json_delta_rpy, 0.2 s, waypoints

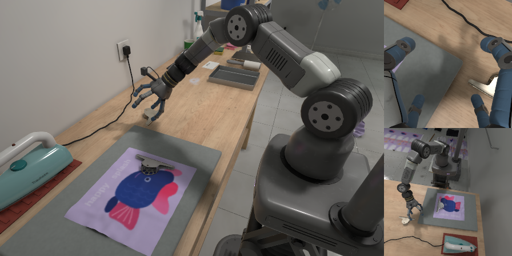R 585 -114 129, 58 37 -73, -7 -87 -49, 103, tips 0 -58 123, 58 0 123, 0 58 123, -58 0 123. Camera 140 502 585, 30 -74 -60, -92 -40 3

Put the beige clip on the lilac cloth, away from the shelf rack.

{"arm": {"position": {"x": 29.2, "y": -41.7, "z": 0.0}, "rotation": {"roll": -0.6, "pitch": -0.7, "yaw": -13.5}, "thumb": {"thumb_x": 0.0, "thumb_y": -0.4, "thumb_z": 0.0}, "index": {"index_x": -0.4, "index_y": 0.0, "index_z": 0.0}, "middle": {"middle_x": 0.0, "middle_y": 0.6, "middle_z": -0.1}, "ring": {"ring_x": 0.1, "ring_y": 0.0, "ring_z": 0.0}}}
